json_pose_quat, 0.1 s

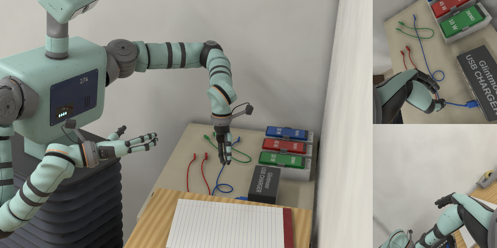R 430 -94 331, -1 99 10, 100 0 6, 81, tips 13 -10 103, 18 89 104, 3 90 105. L 490 243 128, 50 -43 -75, 55 -51 66, 22, tips 13 -22 104, 18 -57 105, 4 -57 105. Base. Camera 1261 -1042 955, -53 73 -43, 81 59 2
{"right": {"position": [0.430, -0.094, 0.331], "rotation": [0.512, -0.458, -0.488, -0.538], "gripper": 0.081, "thumb": [0.013, -0.010, 0.103], "index": [0.018, 0.089, 0.104], "middle": [0.003, 0.090, 0.105]}, "left": {"position": [0.490, 0.243, 0.128], "rotation": [0.319, 0.857, 0.375, 0.152], "gripper": 0.022, "thumb": [0.013, -0.022, 0.104], "index": [0.018, -0.057, 0.105], "middle": [0.004, -0.057, 0.105]}, "base": [0.000, 0.000, 0.000]}

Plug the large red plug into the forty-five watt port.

{"right": {"position": [0.430, -0.095, 0.331]}, "left": {"position": [0.472, 0.258, 0.127], "rotation": [0.284, 0.839, 0.442, 0.145], "gripper": 0.008, "thumb": [0.013, -0.030, 0.102], "index": [0.018, -0.052, 0.104], "middle": [0.004, -0.054, 0.104]}}
